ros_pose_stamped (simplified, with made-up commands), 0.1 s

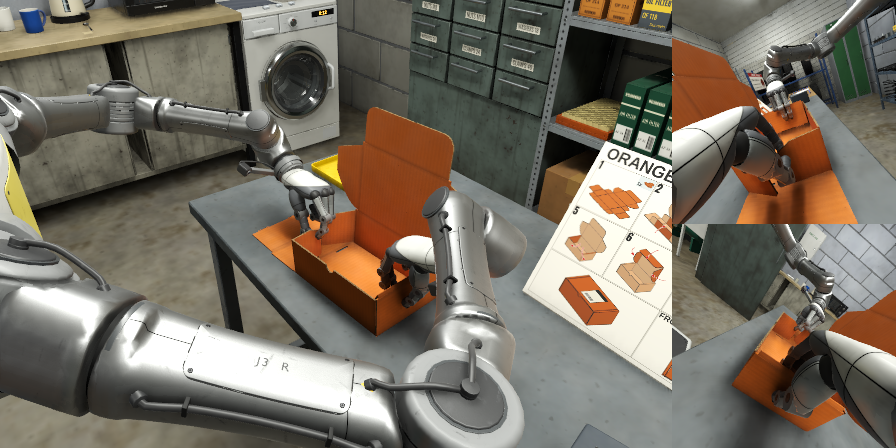R 615 -130 55, -2 21 -98, -12 97 21, 19, tips 16 34 134, 25 69 135, 7 69 135, -11 46 63. L 587 103 52, -14 -50 -86, -30 85 -44, 0, tips 19 -45 122, 19 -62 125, 7 -48 68, -11 -47 60. Base. Camera 155 -675 667, 44 71 -55, 84 -54 -3
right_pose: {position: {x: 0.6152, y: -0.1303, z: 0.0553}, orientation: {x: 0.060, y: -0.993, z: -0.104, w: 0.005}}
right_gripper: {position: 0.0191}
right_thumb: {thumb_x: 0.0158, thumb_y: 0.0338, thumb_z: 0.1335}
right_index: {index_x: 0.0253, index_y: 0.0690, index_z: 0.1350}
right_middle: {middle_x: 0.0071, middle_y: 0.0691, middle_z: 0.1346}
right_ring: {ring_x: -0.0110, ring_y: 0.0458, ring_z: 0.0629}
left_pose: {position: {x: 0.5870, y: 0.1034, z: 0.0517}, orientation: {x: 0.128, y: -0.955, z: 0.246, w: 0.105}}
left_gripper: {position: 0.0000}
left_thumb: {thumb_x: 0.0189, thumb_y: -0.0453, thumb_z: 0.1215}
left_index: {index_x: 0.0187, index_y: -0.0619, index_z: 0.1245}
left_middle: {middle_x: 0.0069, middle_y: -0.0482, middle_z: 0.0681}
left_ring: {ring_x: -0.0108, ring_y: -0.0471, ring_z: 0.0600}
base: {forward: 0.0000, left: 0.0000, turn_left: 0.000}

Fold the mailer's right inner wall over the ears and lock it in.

right_pose: {position: {x: 0.6153, y: -0.1284, z: 0.0515}, orientation: {x: 0.060, y: -0.997, z: -0.044, w: 0.004}}
right_gripper: {position: 0.0203}
right_thumb: {thumb_x: 0.0160, thumb_y: 0.0335, thumb_z: 0.1333}
right_index: {index_x: 0.0253, index_y: 0.0695, index_z: 0.1349}
right_middle: {middle_x: 0.0070, middle_y: 0.0696, middle_z: 0.1345}
right_ring: {ring_x: -0.0110, ring_y: 0.0459, ring_z: 0.0641}
left_pose: {position: {x: 0.5855, y: 0.1035, z: 0.0478}, orientation: {x: 0.125, y: -0.955, z: 0.248, w: 0.106}}
left_thumb: {thumb_x: 0.0159, thumb_y: -0.0604, thumb_z: 0.1166}
left_index: {index_x: 0.0250, index_y: -0.0355, index_z: 0.1038}
left_middle: {middle_x: 0.0069, middle_y: -0.0477, middle_z: 0.0686}
left_ring: {ring_x: -0.0108, ring_y: -0.0465, ring_z: 0.0604}
